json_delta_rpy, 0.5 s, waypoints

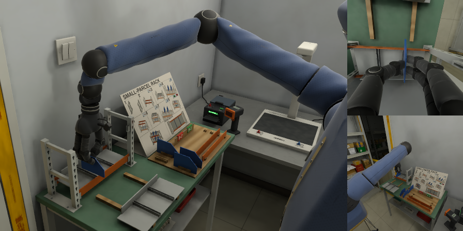R 843 120 132, -1 7 -100, -1 100 7, 0, tips 0 -10 176, 15 9 178, -15 9 178. Base. Camera 150 787 769, 43 -79 -44, -86 -51 6

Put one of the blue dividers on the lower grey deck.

{"arm": {"position": {"x": 30.3, "y": -1.1, "z": -1.9}, "rotation": {"roll": 0.1, "pitch": -0.6, "yaw": -0.1}, "thumb": {"thumb_x": 0.0, "thumb_y": 24.7, "thumb_z": -13.9}, "index": {"index_x": 0.0, "index_y": -20.6, "index_z": -10.2}, "middle": {"middle_x": 0.0, "middle_y": -19.4, "middle_z": -9.9}}, "base": {"forward": 0.1, "left": 0.0, "turn_left": 0.0}}
